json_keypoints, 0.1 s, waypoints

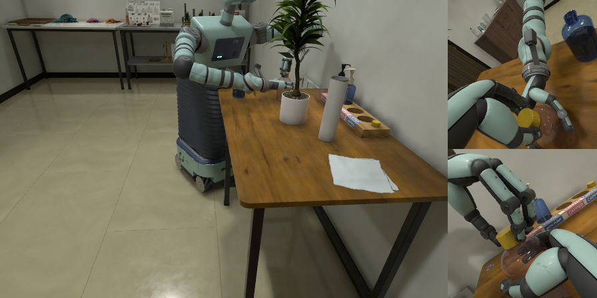R 567 50 801, -34 92 -21, 94 35 0, 41, tips 16 14 104, 19 70 105, 4 66 105. L 577 33 853, 0 1 -100, -32 95 1, 25, tips 14 -20 104, 20 -57 105, 5 -58 105. Base. Camera 1462 -926 1180, -71 50 -49, 57 82 2
{"right": {"points": [608.2, -60.1, 826.3, 538.4, 39.1, 801.1, 595.8, 60.6, 801.1], "thumb": [16.3, 13.9, 103.8], "index": [18.7, 69.8, 104.6], "middle": [4.4, 65.9, 105.4]}, "left": {"points": [576.7, 31.9, 973.0, 569.5, 53.9, 853.1, 583.9, 11.2, 852.9], "thumb": [14.5, -19.8, 104.5], "index": [20.3, -57.1, 105.5], "middle": [4.7, -57.9, 105.0]}, "base": [0.0, 0.0, 0.000]}

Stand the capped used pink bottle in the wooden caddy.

{"right": {"points": [608.4, -60.1, 825.9, 537.9, 38.9, 801.2, 596.2, 60.8, 801.0], "thumb": [16.3, 14.0, 103.5], "index": [18.7, 70.7, 104.5], "middle": [4.4, 67.1, 105.3]}, "left": {"points": [577.5, 33.1, 974.0, 571.1, 45.3, 854.0, 583.4, 20.1, 854.1], "thumb": [15.2, -35.5, 100.4], "index": [19.2, -53.8, 103.9], "middle": [5.2, -51.8, 102.9]}, "base": [0.3, -0.2, 0.000]}
